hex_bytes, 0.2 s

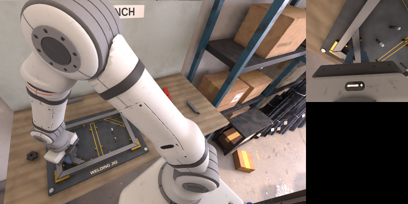R -271 640 243, 1 100 0, 30 0 95, 20. Base. Camera 671, 8 73 68, 99 -12 0

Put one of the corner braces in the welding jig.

801804826800800800FFF800800800
